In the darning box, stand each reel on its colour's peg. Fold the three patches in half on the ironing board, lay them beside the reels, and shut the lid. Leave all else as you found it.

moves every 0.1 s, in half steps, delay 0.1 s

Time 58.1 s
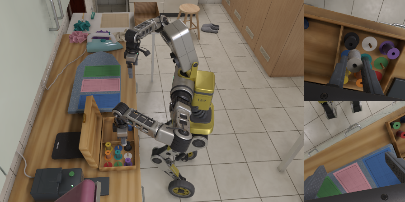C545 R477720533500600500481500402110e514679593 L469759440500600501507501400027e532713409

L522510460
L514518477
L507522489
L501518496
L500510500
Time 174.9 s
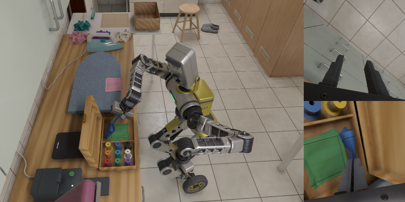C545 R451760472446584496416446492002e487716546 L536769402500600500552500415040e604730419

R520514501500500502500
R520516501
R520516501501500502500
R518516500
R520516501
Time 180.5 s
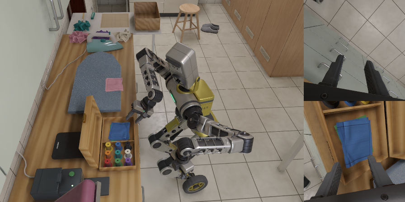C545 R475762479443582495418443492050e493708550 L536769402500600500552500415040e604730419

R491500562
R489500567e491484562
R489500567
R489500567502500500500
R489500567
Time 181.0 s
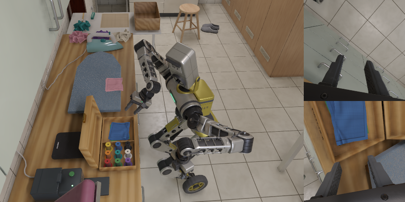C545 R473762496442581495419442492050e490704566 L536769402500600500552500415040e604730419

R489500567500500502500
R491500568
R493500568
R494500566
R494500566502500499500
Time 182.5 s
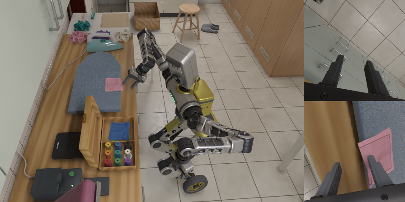C545 R465762551439579495421439491050e492718624 L536769402500600500552500415040e604730419

R460504527500500515500e503530528
R455504507500500515500e494516507
R462500497499500512500
R474500498500500508500
hold
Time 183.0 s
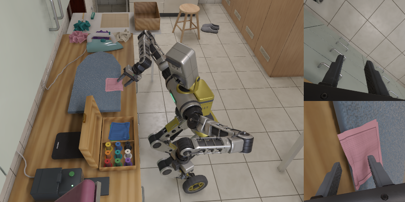C545 R455763555430572494429430491050e493724631 L536769402500600500552500415040e604729419

R496500499
hold
hold
R502500500500500502494
hold
R500500500500500500494
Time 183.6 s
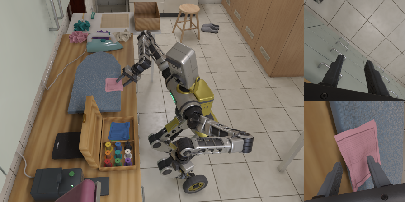C545 R454763555429571494430429491044e492725630 L536769402500600500552500415040e604730419

hold
R500500500500500500494
hold
R500500500500500500494
hold
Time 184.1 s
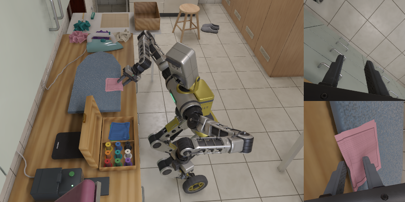C545 R454763555429571494430429491032e492725630 L536769402500600500552500415040e604730419

R500500500500500500494
hold
R500500500500500500494
hold
R500500500500500500495
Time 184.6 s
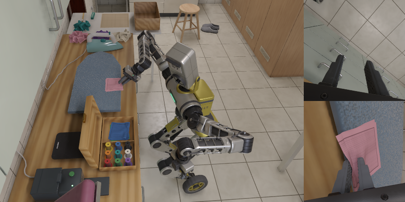C545 R454763555429571494430429491014e492725630 L536769402500600500552500415040e604730419

hold
R500500500500500500497
hold
R500500500500500500497
hold
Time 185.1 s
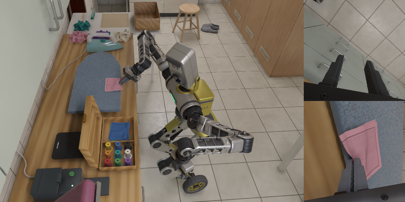C545 R454763555429571494430429491002e492725630 L536769402500600500552500415040e604730419

hold
R500500500500500500504
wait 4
R498492500500500498492
R498480500
R496470499500500498500
R494464500499500496500
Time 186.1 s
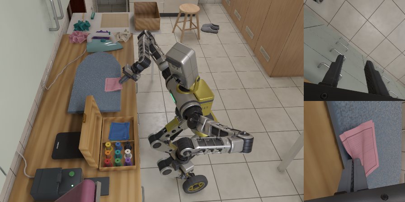C545 R454760555430571495429430491002e493724630 L536769402500600500552500415040e604730419

R490462500500500492500
R488458499500500492500
R486456499500500490500
R484458500501500488500e503482486
R484458498501500488500
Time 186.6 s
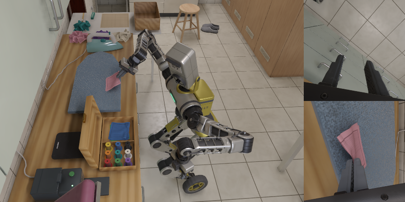C545 R451749555436577495424436491002e493722629 L536769402500600500552500415040e604730419

R484458498501500488500
R483458496501500488500
R485460494501502488500
R486462488501500488500
R487466484500500490500
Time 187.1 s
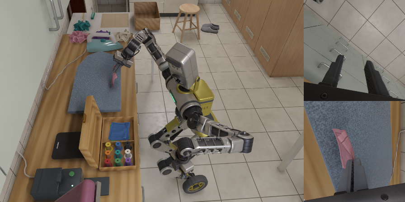C545 R446738554446584496417446490002e492716623 L536769402500600500552500415040e604730419

R492476475501500494500
R496486466501500496500
R500494459
R503498453e497480464
R504500451500500502500
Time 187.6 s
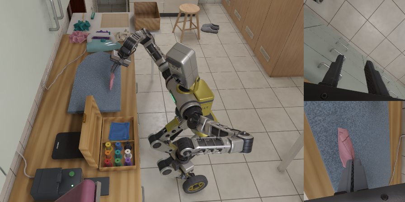C545 R445733545450587496414450490002e490711613 L536769402500600500552500415040e604730419

R502500451
R502502451
R504502451
R504500451498500501500
R502500451
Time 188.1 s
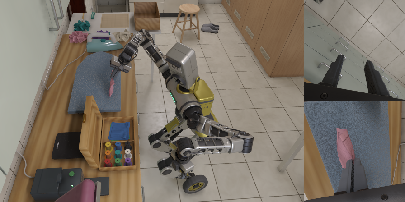C545 R446733532449586496414449490002e488707602 L536769402500600500552500415040e604730419

R501500453500500502500
R501500453
R504500451
R504500451e503490455
R504500451e505490456
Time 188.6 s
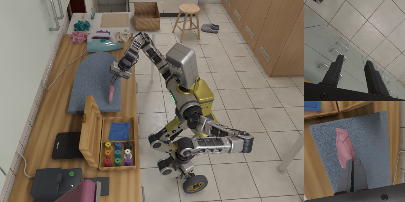C545 R447733519449586496415448490002e487705591 L536769402500600500552500415040e604730419

R502500451500500502500
R502502451
R504502451
R503500453
R501500453500500502500
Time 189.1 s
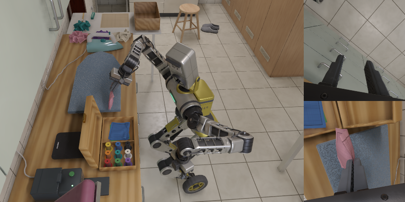C545 R448733505448585496415448490002e488703578 L536769402500600500552500415040e604730419

R502500451
R504502451
R504502451
R502504451500498502500
R502504451
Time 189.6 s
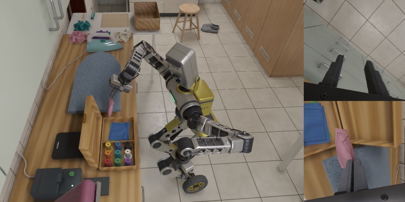C545 R449734492447585496416447490002e489705564 L536769402500600500552500415040e604730419

R504504451
R503504453500500502500
R503506453
R501506453
R501508457
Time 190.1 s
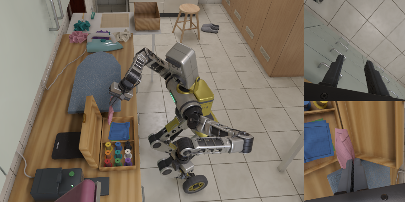C545 R450735479446584496416446490002e492708551 L536769402500600500552500415040e604730419

R500518467
R500528477500500498500
R497532487
R496532493499500496500
R496526499
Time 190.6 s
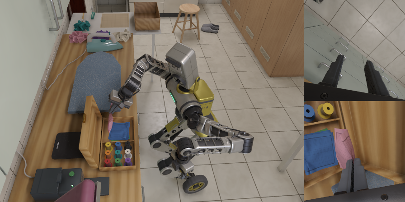C545 R450741472447585496416447490002e494713542 L536769402500600500552500415040e604730419

R498516500
R500508500500500498500
hold
hold
hold
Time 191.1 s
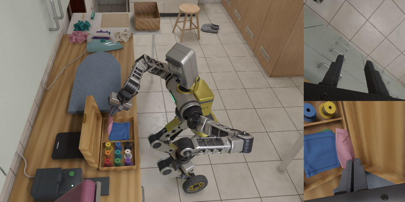C545 R449744472449586496415449490002e492714543 L536769402500600500552500415040e604730419

hold
hold
hold
hold
hold
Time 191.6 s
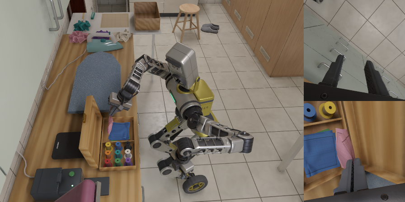C545 R449744472449586496415449490002e492714543 L536769402500600500552500415040e604730419

hold
hold
hold
hold
hold
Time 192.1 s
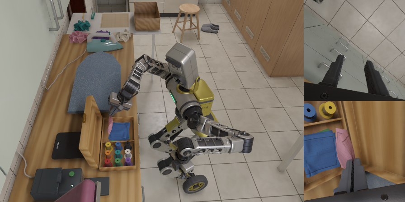C545 R449744472449586496415449490002e492714543 L536769402500600500552500415040e604730419

hold
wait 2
R498504500
R494508500
R490512500
R487514501
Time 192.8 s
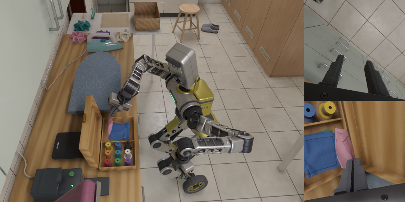C545 R449745472449586496415449490002e492714543 L536769402500600500552500415040e604730419

R485518500
R484520500
R486522499
R492522500
R496522501
